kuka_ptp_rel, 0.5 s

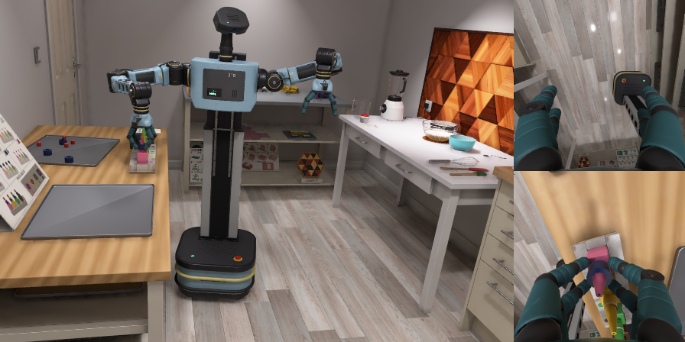R joints 77 58 -76 97 85 -94 131, 490 -290 953, -2 1 -100, -7 -100 -1, 24, tips 19 -21 130, 19 20 130, -19 20 130, -19 -20 130. L joints 1 108 15 105 112 -100 110, 389 419 1123, 0 0 -100, 0 -100 0, 112, tips 19 66 131, 19 -66 131, -19 -66 131, -19 66 131. Torso joints 702. Base. Camera 2204 143 1482, -94 2 -33, 0 100 7

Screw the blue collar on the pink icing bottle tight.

R: PTP_REL {A1 0.13, A2 -0.28, A3 -0.47, A4 0.39, A5 -1.00, A6 -0.19, A7 -60.05}
R: GRIP(26.7)
R: SET_thumb({thumb_x -0.1, thumb_y 1.0, thumb_z 0.7})
R: SET_index({index_x 0.0, index_y -1.1, index_z 1.1})
R: SET_middle({middle_x 0.0, middle_y -1.2, middle_z 0.6})
L: PTP_REL {A1 0.03, A2 -0.20, A3 -0.16, A4 0.18, A5 -0.20, A6 0.11, A7 0.08}
SET_torso({t1 1.7})
